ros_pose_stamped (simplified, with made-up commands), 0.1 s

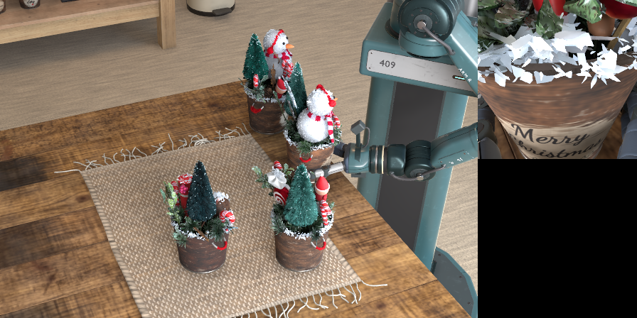R 239 -162 37, 17 -98 -12, -99 -17 0, 106, tips 0 -64 122, 10 62 123, -10 63 123. Camera 1567 178 1021, -76 -29 -59, -36 93 2
pose: {position: {x: 0.2391, y: -0.1622, z: 0.0372}, orientation: {x: 0.573, y: -0.481, z: 0.507, w: 0.428}}
gripper: {position: 0.1059}
thumb: {thumb_x: 0.0000, thumb_y: -0.0637, thumb_z: 0.1224}
index: {index_x: 0.0097, index_y: 0.0624, index_z: 0.1232}
middle: {middle_x: -0.0097, middle_y: 0.0629, middle_z: 0.1234}

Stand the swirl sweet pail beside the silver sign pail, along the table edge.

pose: {position: {x: 0.2345, y: -0.1340, z: 0.0400}, orientation: {x: 0.573, y: -0.481, z: 0.507, w: 0.428}}
thumb: {thumb_x: 0.0000, thumb_y: -0.0636, thumb_z: 0.1224}
index: {index_x: 0.0097, index_y: 0.0625, index_z: 0.1234}
middle: {middle_x: -0.0097, middle_y: 0.0628, middle_z: 0.1234}
